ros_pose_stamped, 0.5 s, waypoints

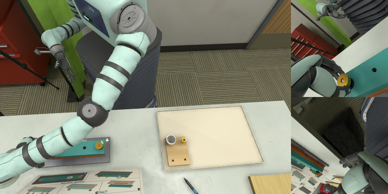R 308 -19 133, 43 87 25, -21 36 -91, 81, tips 13 -10 103, 18 89 104, 3 90 105. L 579 178 87, -1 -1 -100, 43 90 -1, 22, tips 12 -22 104, 18 -57 105, 4 -56 104. Base. Camera 417 578 792, -38 -33 -87, -69 72 3
right_pose: {position: {x: 0.3077, y: -0.0194, z: 0.1333}, orientation: {x: -0.563, y: 0.245, z: -0.043, w: 0.788}}
right_gripper: {position: 0.0806}
right_thumb: {thumb_x: 0.0126, thumb_y: -0.0103, thumb_z: 0.1033}
right_index: {index_x: 0.0178, index_y: 0.0890, index_z: 0.1043}
right_middle: {middle_x: 0.0034, middle_y: 0.0896, middle_z: 0.1053}
left_pose: {position: {x: 0.5787, y: 0.1779, z: 0.0870}, orientation: {x: -0.222, y: -0.975, z: 0.005, w: 0.002}}
left_gripper: {position: 0.0222}
left_thumb: {thumb_x: 0.0122, thumb_y: -0.0219, thumb_z: 0.1040}
left_index: {index_x: 0.0183, index_y: -0.0570, index_z: 0.1053}
left_middle: {middle_x: 0.0036, middle_y: -0.0564, middle_z: 0.1043}
base: {forward: 0.0000, left: 0.0000, turn_left: 0.000}

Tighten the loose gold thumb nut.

right_pose: {position: {x: 0.3073, y: -0.0188, z: 0.1334}, orientation: {x: -0.564, y: 0.244, z: -0.044, w: 0.788}}
left_pose: {position: {x: 0.5783, y: 0.1785, z: 0.0873}, orientation: {x: -0.221, y: -0.975, z: 0.003, w: 0.002}}
left_gripper: {position: 0.0330}
left_thumb: {thumb_x: 0.0126, thumb_y: -0.0151, thumb_z: 0.1041}
left_index: {index_x: 0.0183, index_y: -0.0641, index_z: 0.1055}
left_middle: {middle_x: 0.0035, middle_y: -0.0628, middle_z: 0.1046}
